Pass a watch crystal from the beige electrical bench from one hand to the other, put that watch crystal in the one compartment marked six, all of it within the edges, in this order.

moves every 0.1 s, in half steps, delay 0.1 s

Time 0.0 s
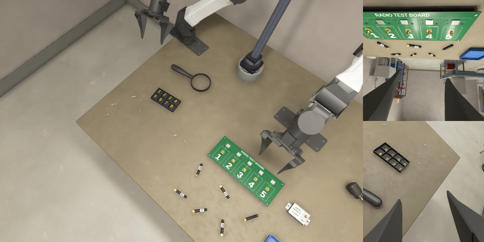C566 R470683414468563429417445490075 L563692299441561448556485419075

hold
R500500500504496500500 L499498502496506500500
R500502500510490503500 L498496503491514499500
R498502496517484506500 L496494507485522498500
R496506491525478508500 L490490513482530499500
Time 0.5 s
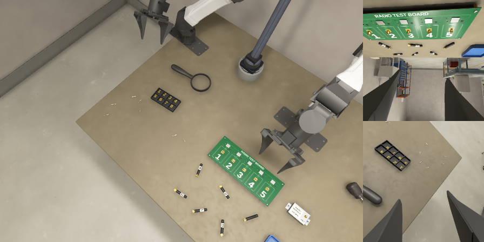C566 R470683414471566431418445482075 L563691300437559450549480415075

R490508485529474510500 L489488519479532499500
R484510481530474511500 L483488527477534500500
R479512473530474511500 L481486535476534502500
R476512469529474513500 L478486540477534503500
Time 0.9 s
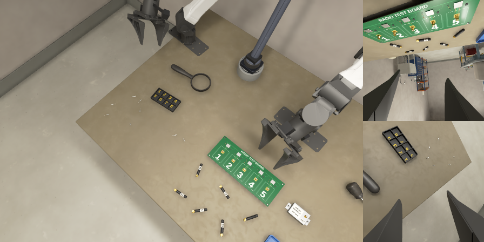C566 R468686410478578441428446456075 L560689305427552456530466411075

R474514466527474514500 L475484546477532503500
R472518462527474514500 L473484549475532503500
R469518458527472514500 L469484551475532503500
R468520457526472516500 L468486553475532503500
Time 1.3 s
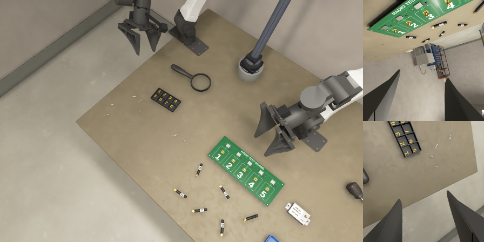C566 R464689403481586453443451434075 L555685315417544466510452413075

R466522456525472517500 L465484558475530506500
R469524455525472517460 L464482563475530506460
R467524454525472517460 L462482566474530508460
R467526454526472518460 L462480566474528508460
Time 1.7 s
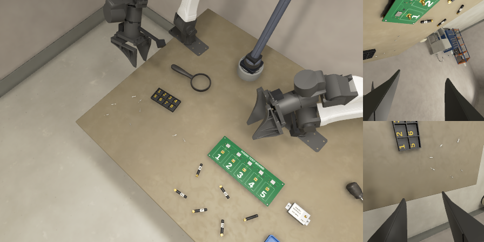C566 R458694394479591464462459417038 L547682327409536479495439421053

R466528456525470520500 L462482571476528509467
R469530458524470519500 L463482573476528509500
R473532460524470519500 L464484574475528511500
R474532461524470519500 L464484572474528512500
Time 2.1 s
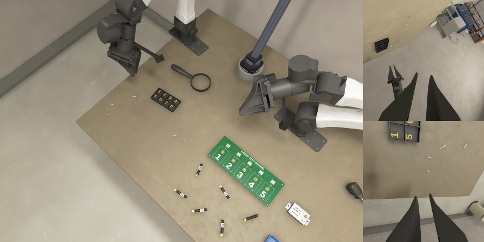C566 R452700386474593475485471406020 L540678342404527492485426435020

R475532464523472521500 L464484572476528513500
R476532467520472521500 L464484572476528513500
R478532470520470521500 L465484570476528516500
R481532477522470522500 L464486567476528516500
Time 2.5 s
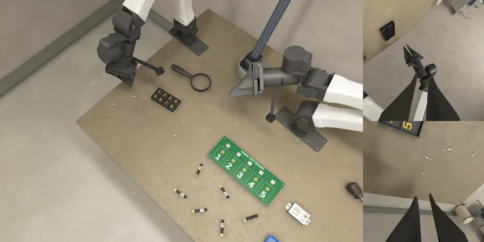C566 R447707380465592483507484402020 L533674355402517508482415451020

R487530483520474521500 L464488563476528516500
R492526486515478518500 L467490562475528518500
R494520491511484513500 L471490555479528520500
R497518498510488511500 L475490553479528520500
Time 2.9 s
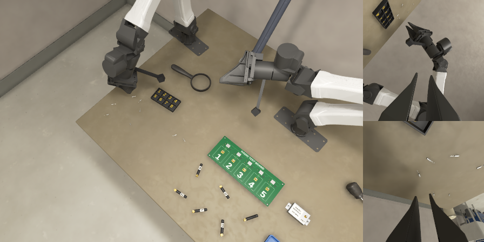C566 R445711377456589486523496403020 L526671367403507524485406468020

R499514502508492507500 L483492539483522516500
L493498519
hold
L500502500499500502500
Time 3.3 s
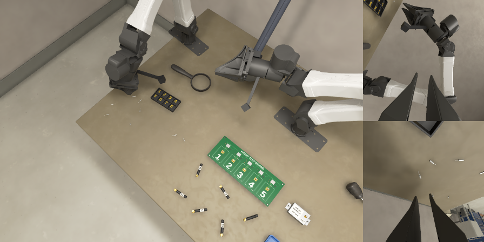C566 R445712378454588487526499403020 L524670372405503532489404476020

hold
hold
R500506500503498499497 L497502501499502502500
R502514501 L494500510492510509500
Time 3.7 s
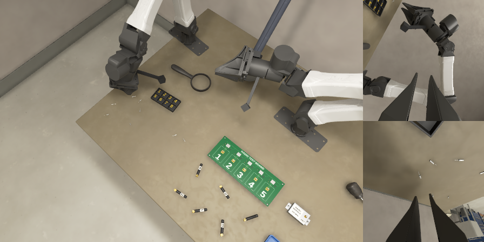C566 R445712378455588487526499403017 L524670372405502533490403476020

R504520500502496501500 L491498518485518517500
R506526501502494501500 L493498515485520517500
R509530501502494501500 L498498508489516514500
R507530500502494501500
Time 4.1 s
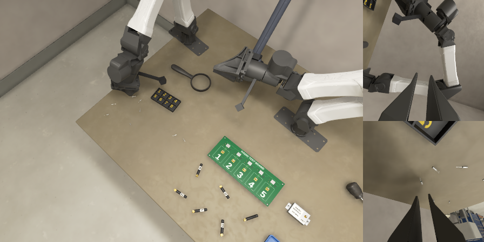C566 R446717378455588486529500404017 L523669375410495543498401485020

R506530501503494499500
R503526502503494499500 L500502500499502502500
R502520501
R503514499
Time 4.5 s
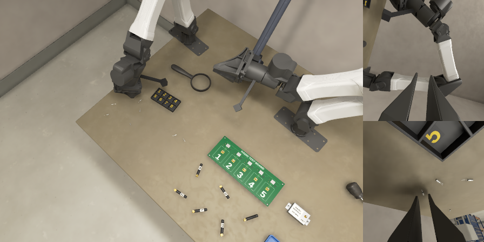C566 R446721378455588486531501405017 L523669375411494545499401486020

R505512496
hold
hold
R504508500503498499497
hold
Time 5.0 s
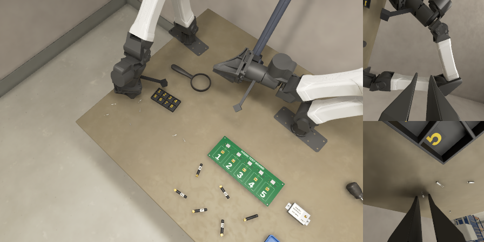C566 R447721378454588486532501405015 L523669375411494545499401486020

R502510501501498498497
hold
R504510500501498498497
hold
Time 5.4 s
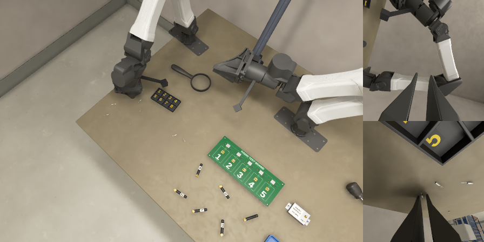C566 R446721378455588486532501405011 L523669375411494545499401486020

R502510504503500499497
hold
hold
hold
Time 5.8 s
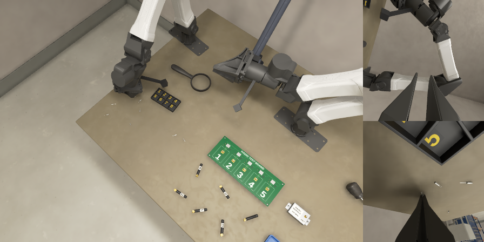C566 R447721377454588485532501405001 L523669375411494545499401486020

R502494504
R503478502499500497507
R507462500489500491500
R508450495473500486500
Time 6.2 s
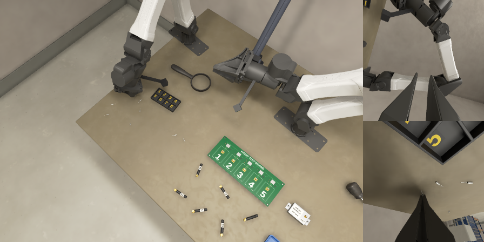C566 R447719378456589486532501405002 L523669375411494545499401486020

R509444496464502483500
R516448500465502481500
R526452504466500479500
R532452505467500478500
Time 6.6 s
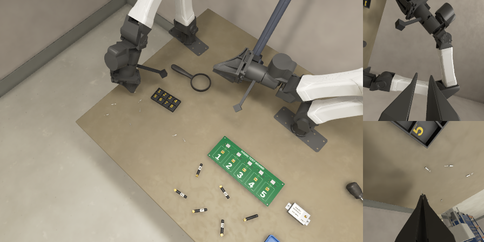C566 R449710377465588468531479407002 L523669375411494545499401486020

R537450508467498478500
R539448509465498477500
R545448511465496477500
R551448512467496478500
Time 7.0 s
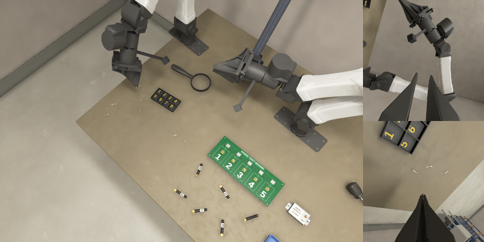C566 R456699379480581445526450417002 L523669375411494545499401486020

R556448513467494478500
R556448513468492476500
R557448511468490476500
R558448512470490477500
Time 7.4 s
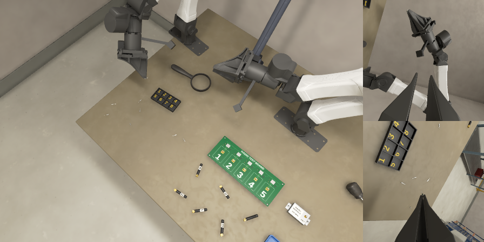C566 R467689381495569427521430432002 L523669375411494545499401486020

R560450513470488477500
R563452512470486477500
R562456509470484477500
R559460507471484478500 L497502501
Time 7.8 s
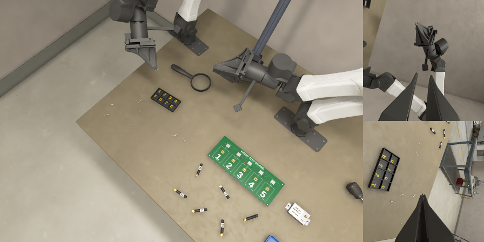C566 R478679383511551415514414450002 L523669375411494545499401486020

R556464504470482480500 L479500508499498502500
R554468500472480481500 L458498515496496502500
R549472497472476481500 L445492521496496502500
R544478494474474482500 L444488522497496505500
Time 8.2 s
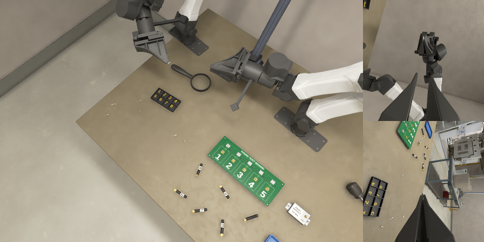C566 R489672383528531409507405469002 L517670377410495543500401488020

R535486493479476485500 L451490519499496506500
R526492492484480488500 L461494514500496504500
R517496491489486491500 L472494508499496502500
R510498495492490493500 L479494504
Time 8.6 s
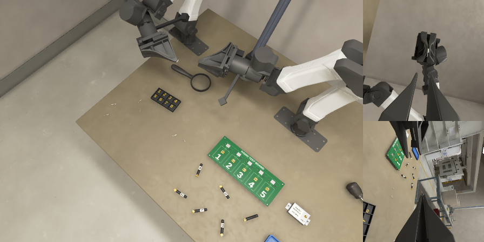C566 R495669381543515411502401484002 L509669381409493542502401488020

R507500497496492495500
L494498499
hold
L497498498
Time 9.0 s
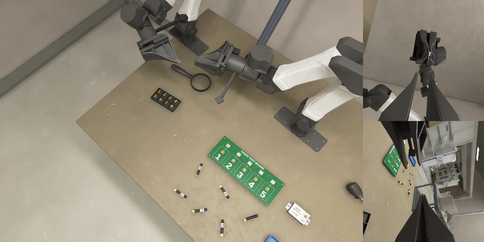C566 R496669380547512413500401486002 L507668381409493542502401489020

L497498498499498502493
L488498497
L478496498502500501500
L469492505504504500500
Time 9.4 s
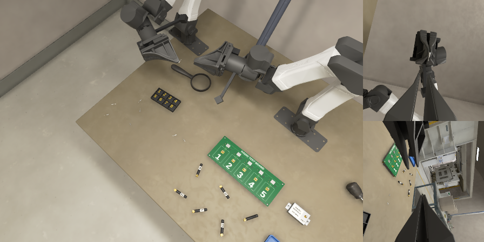C566 R496669380547512413500401486002 L506668381409493541502401489013

L464490506504504500500
L464490506504504500500
L466494505504506498500
L473498507
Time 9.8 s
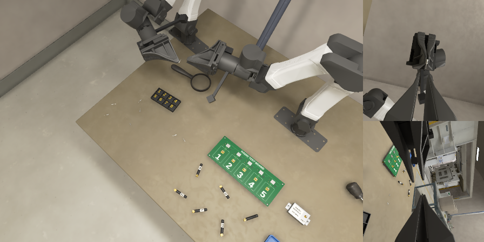C566 R496669380547512413500401486002 L500667382410492544502401486013

L480502506
L487504506
L491504504
L493500503502502501500
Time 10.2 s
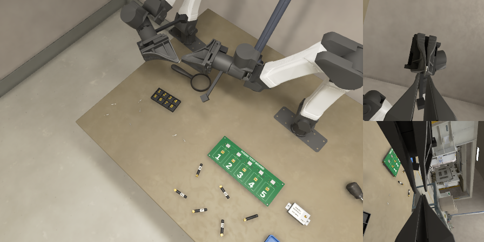C566 R496669380547512413500401486002 L497667383411492545501401486013

hold
hold
hold
L497494501
L498488499
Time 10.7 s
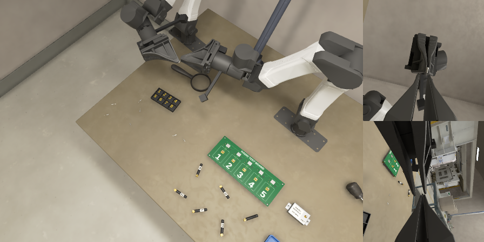C566 R496669380547512413500401486002 L496667383411492545501401485013

L500488500
L501488498
hold
L500490500
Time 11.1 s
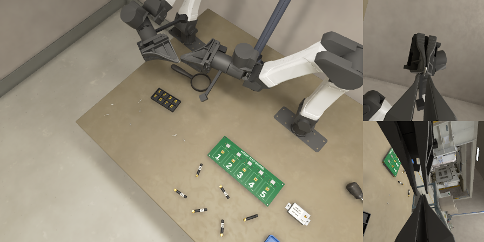C566 R496669380547512413500401486002 L496666383411492545501401486013

hold
L500492500502500501497
hold
L499490497502500501497
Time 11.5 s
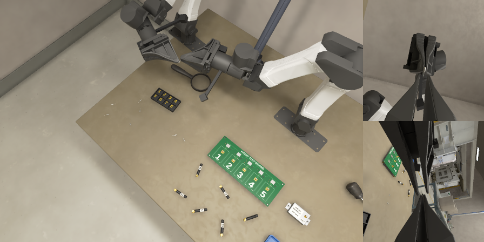C566 R496669380547512413500401486002 L496666384411493545501401486010

hold
L499492502502500501497
hold
hold
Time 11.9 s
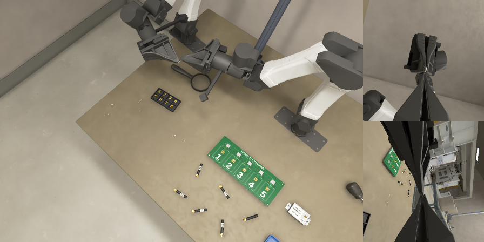C566 R496669380547512413500401486002 L496666384411493545500401486000

hold
R503502502501500498523
hold
hold
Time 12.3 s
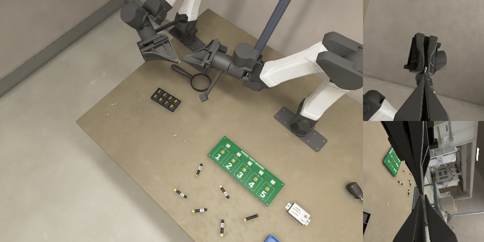C566 R496669381547512412500401486025 L496666383411493545500401486000

hold
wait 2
R500500504499500502500
R493500512499502506500
R484500523500506512500 L498490499503500499500
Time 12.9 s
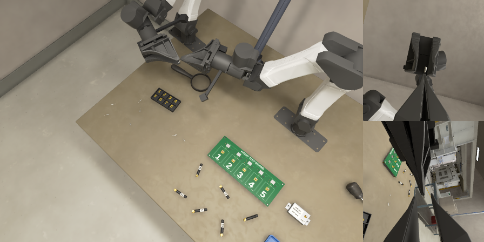C566 R495669382546513412501401486025 L496666383411493545500401486000

R472498535500512519500 L498490499506498494500
R464494544500514528540 L498494499511498486500
R456494550501516533540 L496498495515494479500
R451496550503514537540 L497502498518494474500
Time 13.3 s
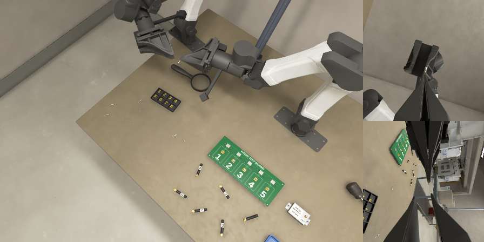C566 R488669389535521408517403484046 L496666383410499544491402480000

R449504546506514536529 L493504496520492470500
R445508541509512538500 L491508495523490470500
R441510536511512539500 L488510493524488468500
R439510531514510539500 L489514496524488468500
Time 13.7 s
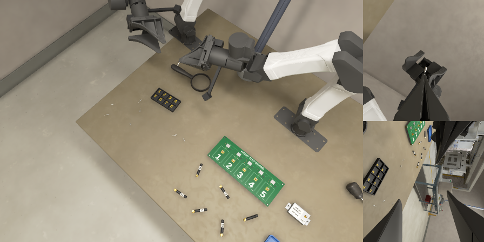C566 R478670398520533408539411477075 L494669382409512539473410465000

R440512527515510537500 L485514493523486470500
R440514522518508536500 L481518489521484469500
R442514519519506537500 L479526488521482469500
R443514512519504537500 L478532487521480469500
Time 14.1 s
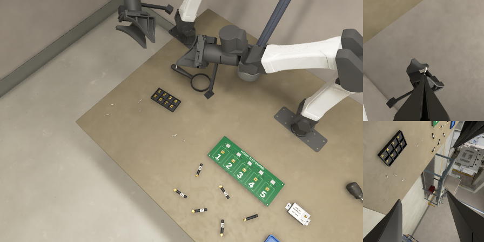C566 R466673402505546412558427465075 L491672381409526533459424449000

R445514509522502537500 L477534488521480469500
R446516507523500535500 L476534490521480469500
R450514505523498535500 L478534489520478470500
R454516503526496534500 L477536488519476472500
